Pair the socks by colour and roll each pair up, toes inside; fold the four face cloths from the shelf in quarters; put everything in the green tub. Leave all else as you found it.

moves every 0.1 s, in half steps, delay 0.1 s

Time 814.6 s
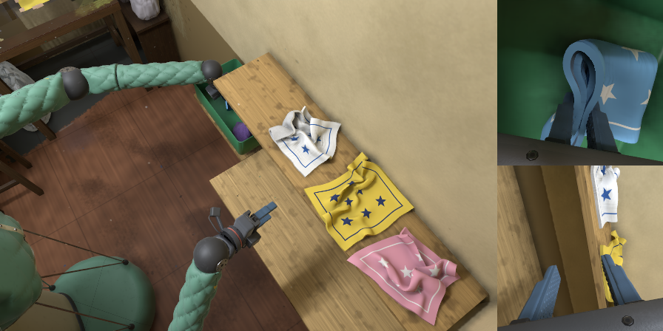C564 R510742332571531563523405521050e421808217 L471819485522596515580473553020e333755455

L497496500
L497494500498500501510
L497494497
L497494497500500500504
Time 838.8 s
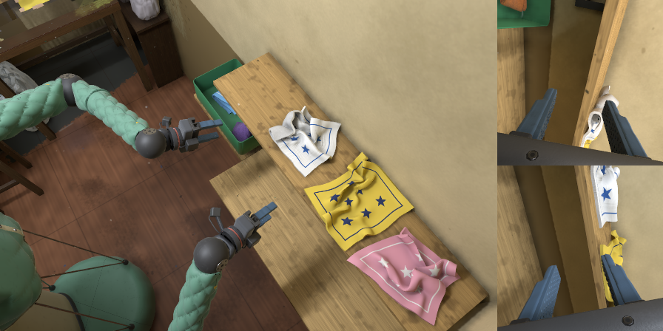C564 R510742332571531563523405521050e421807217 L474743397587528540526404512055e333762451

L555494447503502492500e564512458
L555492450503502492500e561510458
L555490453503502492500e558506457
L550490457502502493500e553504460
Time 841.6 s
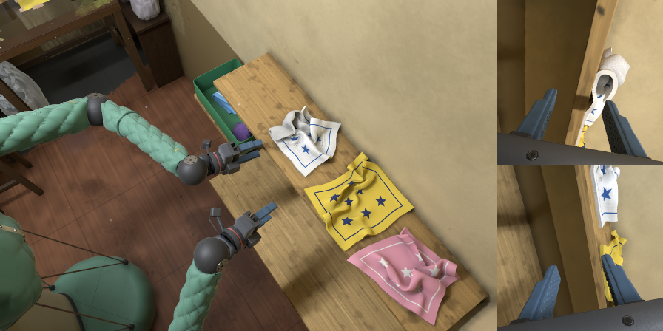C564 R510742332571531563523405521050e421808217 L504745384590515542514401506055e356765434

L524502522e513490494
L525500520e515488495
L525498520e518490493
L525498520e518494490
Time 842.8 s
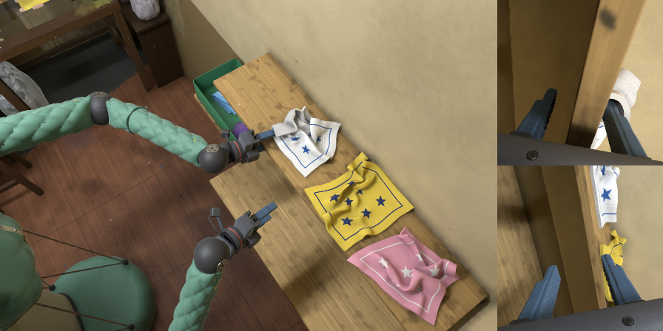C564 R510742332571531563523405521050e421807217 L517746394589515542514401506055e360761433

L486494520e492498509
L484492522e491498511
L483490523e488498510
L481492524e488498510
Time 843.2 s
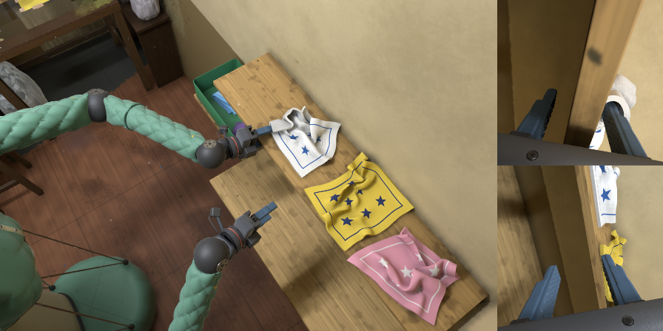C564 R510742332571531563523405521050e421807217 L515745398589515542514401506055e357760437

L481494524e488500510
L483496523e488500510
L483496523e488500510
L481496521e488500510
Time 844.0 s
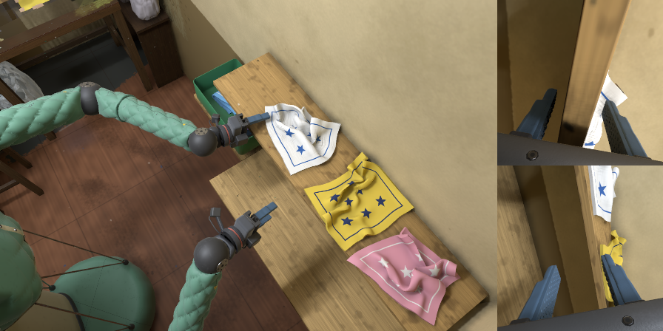C564 R510742332571531563523405521050e421807217 L508745408589515542514401506055e349760443

L486494515e492500507
L489496512e497500503
Le502500499
L496496501
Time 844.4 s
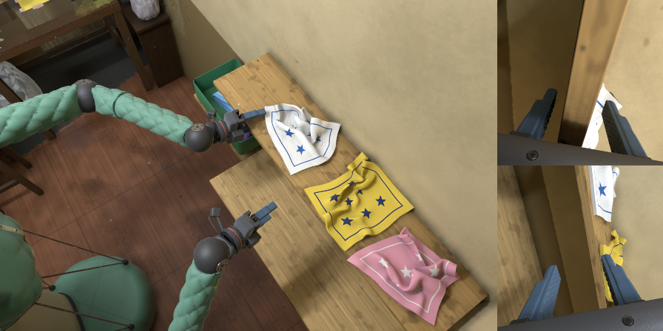C564 R510742332571531563523405521050e421808217 L506745411589515542514401506055e346760445

hold
hold
R497496505
R498496513500498500500 L497496500498500501503
R501496523500496500500 L497498500497500505500
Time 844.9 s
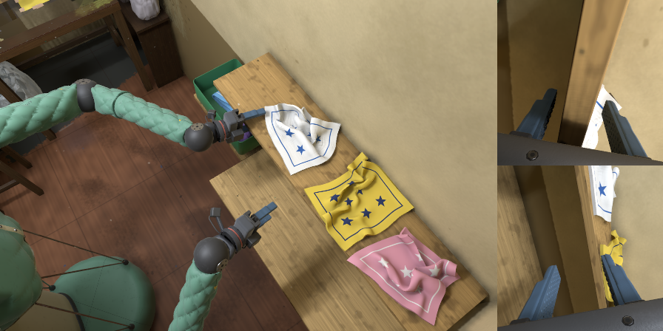C564 R510742332571531563523405521050e422807218 L506745411589515542514401506055e346759445

R504496529500494500500 L499498498495500510505
R504496536500492500500 L500498497494500511500
R507494539500492500500 L500496497495500512500
R509494545499492498500 L502496499493500514500
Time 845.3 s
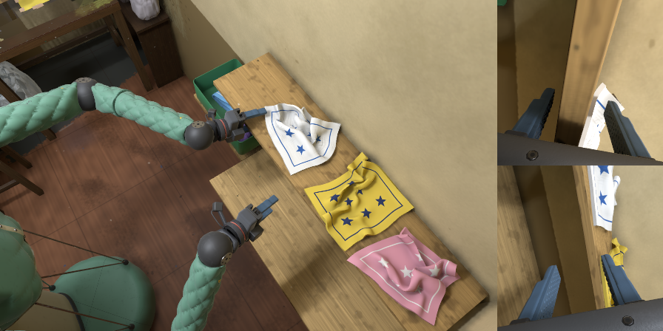C564 R512742338568531566523405522050e424806220 L506745411588521542519402509060e348758445

R508496546499492498500e520492538 L500498500493498514500
R511496543500494500500 L499498498493500514500
R513496539500496500500 L500498497495500512504
R517494538 L500496500495500510500
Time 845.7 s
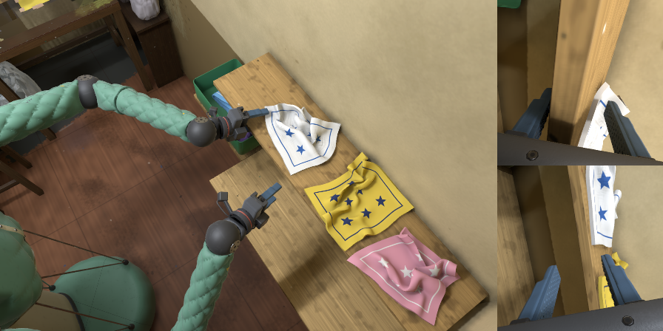C564 R514742347565532569521405523050e428804226 L507745410586532541529405514060e350754445

R519498537502498499500 L500498497495500507500
R522500541 L500498500497500505500
R527502540500498500500e517490544 L500500500498500504500
R527502540 L501500502498500504500
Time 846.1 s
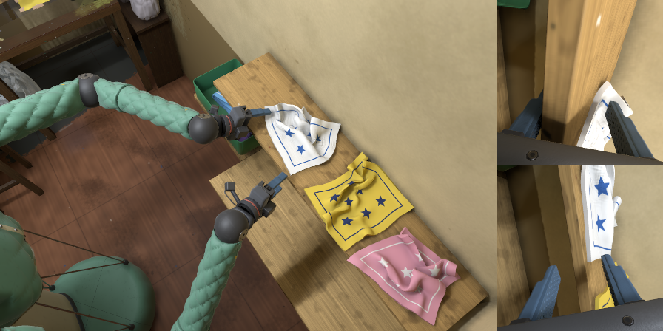C564 R520742356564531571521405523050e432802234 L508745410583539540535408517064e353752445

R523504536 L503502500498500504500
R518506527 L503502500
R513504518 L500502500
R506506510 L497502500
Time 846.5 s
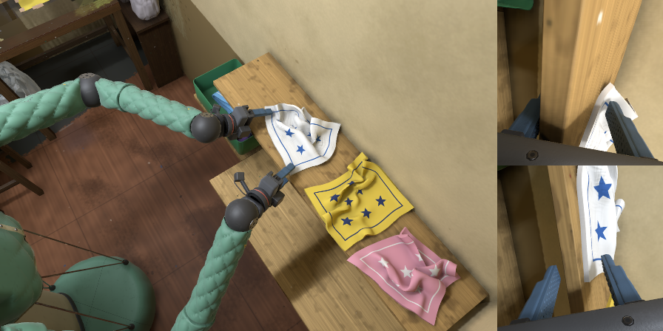C564 R526744363563531571521405523050e434801239 L509747410582541539537409517064e354752445

R500508506 L497502500
R498510504500498500500 L497506500
R498510504 L497506500
R498508501 L497506500
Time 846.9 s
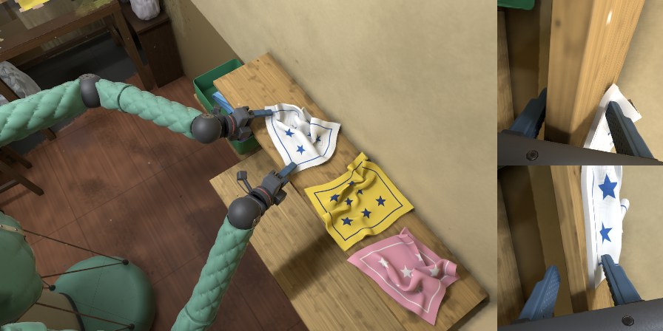C564 R526746364563531571521405523050e434801239 L509748410582541539537409517064e353752444

R497504500 L497504500498500501500
hold
R498500501
L494502500500498500500
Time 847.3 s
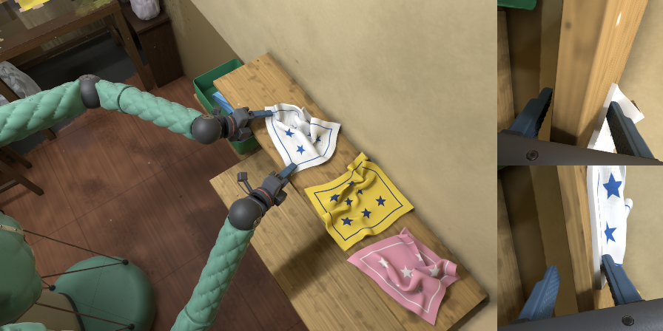C564 R526747364563531572520405523051e433801239 L509749410582541539537409518065e353753444

L490502498
L485502495500496500500
L481502493502494499500
L475502490502490499500
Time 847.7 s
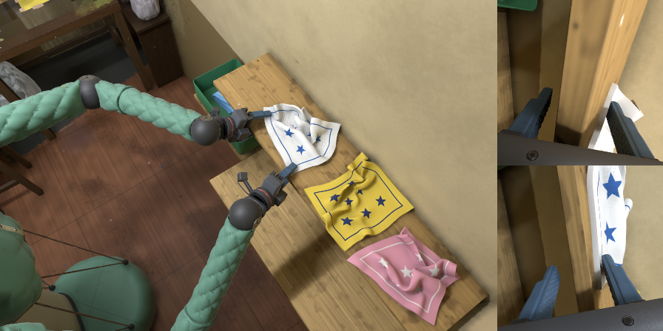C564 R527747364563530572520405523051e433801239 L508749410582540541536408518065e353754444

L472502489502488499500
R494500500 L470502486503488497500e502510493
R492500497 L467502486502488496500
R486500493 L465502488502488496500
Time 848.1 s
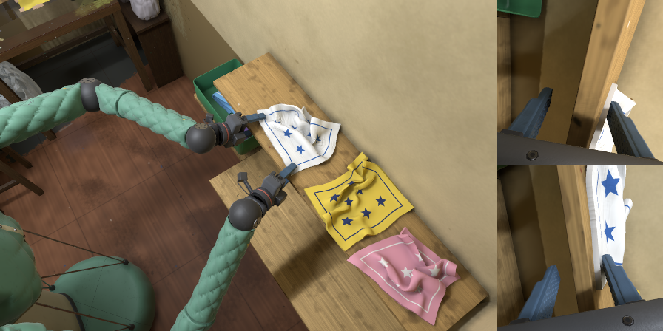C564 R526747364563530572520405523051e433802239 L503749407580537547532407518065e352756443

R484500490e493506504 L467502486503488497500
R481500487 L467502486503488497500
R480500489 L470500486500488497500
R480500489 L472500489500490497500
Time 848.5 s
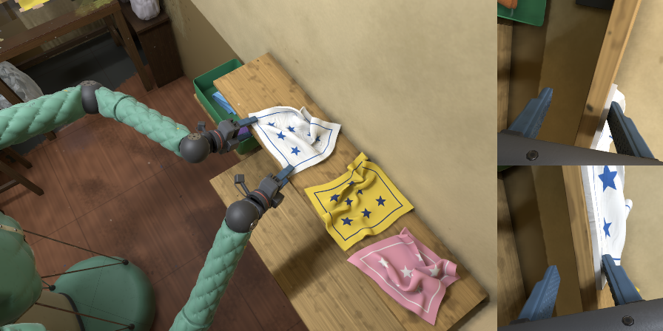C564 R524747362563530572520405523051e432803238 L497749404577533555527406519065e352758442

R482500489 L477502491502490499500
R487500491 L482502494
R489500494 L487502498500496500500
R492500497 L492502499
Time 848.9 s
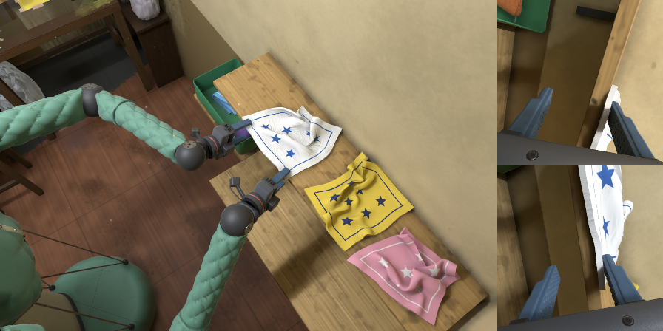C564 R521747360563530572520405523051e430804235 L493749402574531560524405520065e352761440

hold
hold
L494496502500500500497
L494490502500502500500
L495486504498504501495
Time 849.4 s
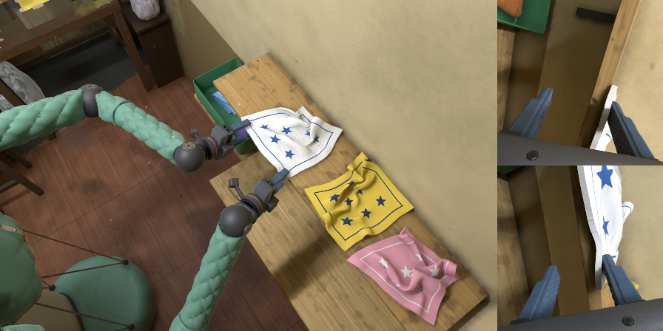C564 R521747360563530572520405523051e430804235 L492749402574531560524405519065e352761440

L495486504498506501496
L497488505500510500500
L497490505500516500500
L498492507500524500500
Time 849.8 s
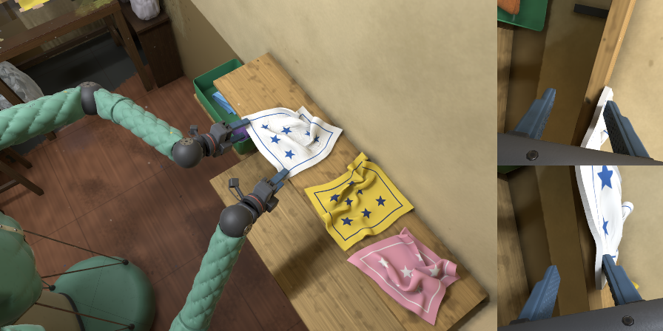C564 R521747360563530572520405523051e430804235 L492747403577531555525405518058e349759444

L497494508500528500496
L498494510500532500500e459478538
L498494510500534500500
L497494508500534500500
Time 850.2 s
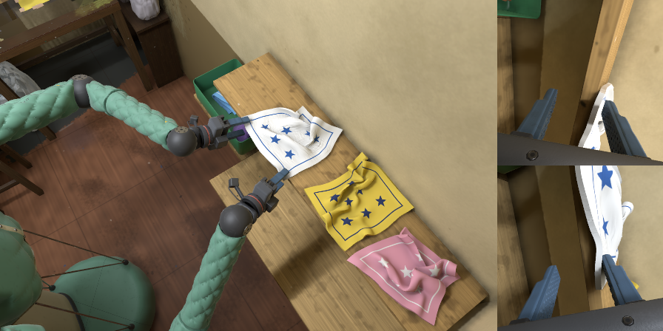C564 R520747360563530572520405523051e430804235 L492746404586531541529405513054e342756449

L495494507499530498496
L497494505499524498500
L498498504500516500500
L498502501
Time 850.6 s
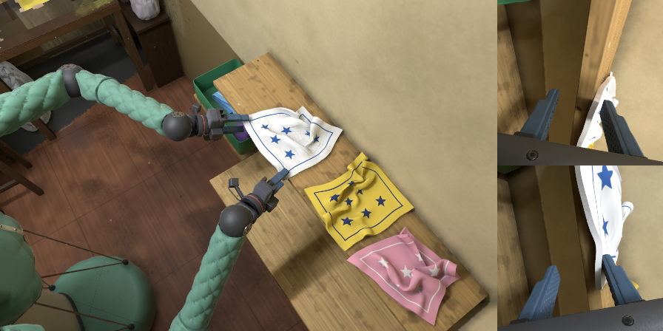C564 R520747360563530572520405523051e430804235 L492745406592531522530405507050e334752456

L497506500
L497508500
L497508500
hold
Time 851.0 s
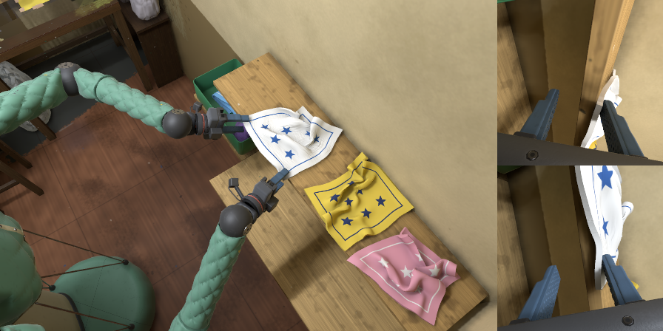C564 R520747360563530572520405523051e430804235 L492747406593531519531405506050e333752457

R497500500498500501497 L497502500500500500497
R496500498 L495502497
R493500498498500501496 L493500495
R492500497 L488500492
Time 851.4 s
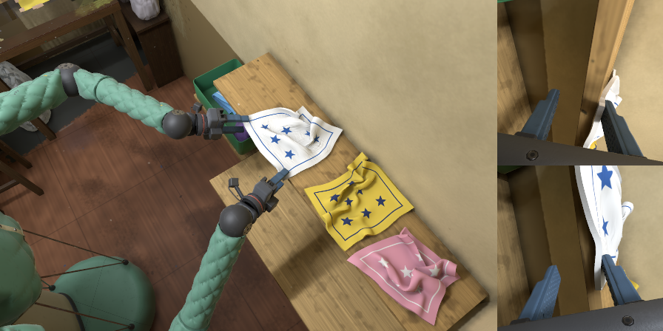C564 R520747360563531571520405523048e430804235 L492747406593530519530405506049e332753457

R492500497498500501497 L487500491500500503496
R495498497 L487500491
R495498497500500500492 L489500491500500503491
R496494498 L492496494
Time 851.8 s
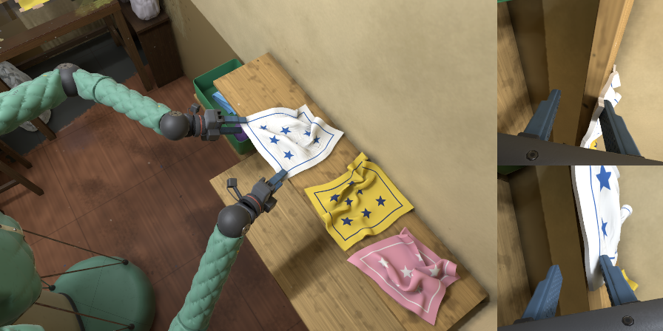C564 R519747359563531571521405523045e430804234 L490747405593531519530405506046e332753457

R497496500498500501492 L496498495498500501491
R498492501 L497494497
R498492501498500501493 L500492500500500503494
R498488501 L500486500
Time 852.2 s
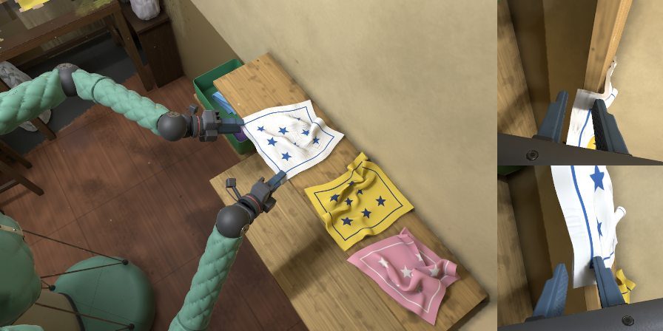C564 R519745359563530571520405523024e430804234 L489746403593531519530405506024e332752457

R500488503498500501493 L500486500500500500493
R500486503 L500488500
R500486503500500500494 L500488500500500500494
R500486503 L502488499
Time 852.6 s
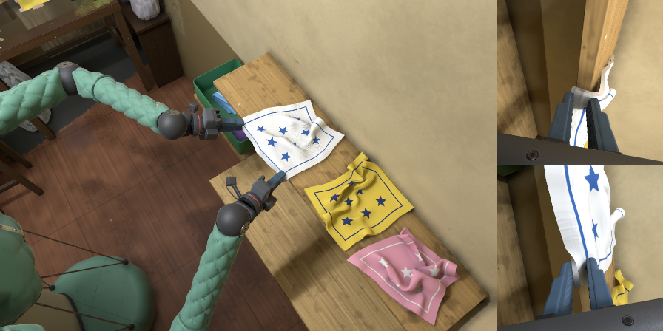C564 R519744359563531571521405523017e431803235 L489744404593531519530405506017e332751457

R501490502500500500496 L500490500500500500497
R500492500 L500492500
R498494501500500500503 L498494501
L500494500
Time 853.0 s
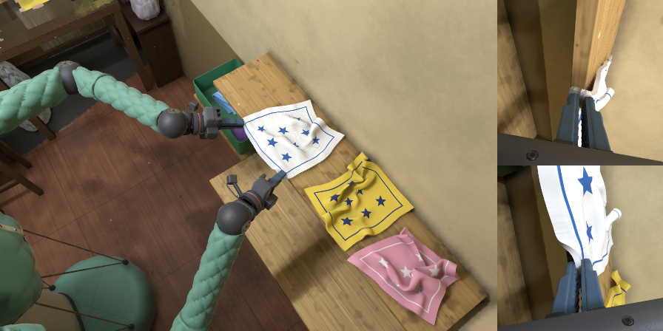C564 R520742360563531571521405523005e432802236 L490742404593531519531405506006e333750458

hold
hold
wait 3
R499496498499500498495 L497498500500500500495
Re499500511
